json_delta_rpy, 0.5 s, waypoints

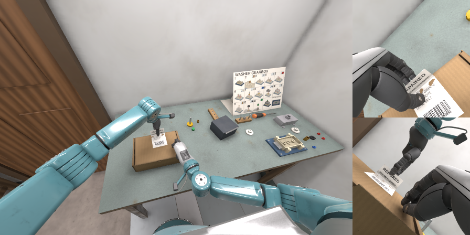R 447 -81 88, 69 12 -71, 70 12 71, 0, tips 13 43 123, 22 51 125, 4 52 125. L 547 -7 111, -24 -1 -97, -97 -3 24, 25, tips 15 -27 124, 21 -66 125, 4 -68 125. Base. Head -12 45. Camera 127 -18 628, 69 -15 -71, -22 -98 0

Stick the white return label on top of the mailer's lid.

{"right": {"position": {"x": 0.1, "y": 0.0, "z": -0.3}, "thumb": {"thumb_x": 1.2, "thumb_y": 1.3, "thumb_z": -0.3}, "index": {"index_x": -0.4, "index_y": -2.3, "index_z": -0.9}, "middle": {"middle_x": 0.1, "middle_y": -0.1, "middle_z": 0.5}}, "left": {"position": {"x": 8.2, "y": 0.4, "z": -2.5}, "grip": 0.10, "thumb": {"thumb_x": 0.0, "thumb_y": -7.0, "thumb_z": 0.1}, "index": {"index_x": 0.0, "index_y": 9.6, "index_z": 0.0}, "middle": {"middle_x": 0.0, "middle_y": 9.8, "middle_z": 0.1}}, "base": {"forward": 0.0, "left": 0.1, "turn_left": 0.0}, "head": {"pan": -0.1, "tilt": 0.0}}
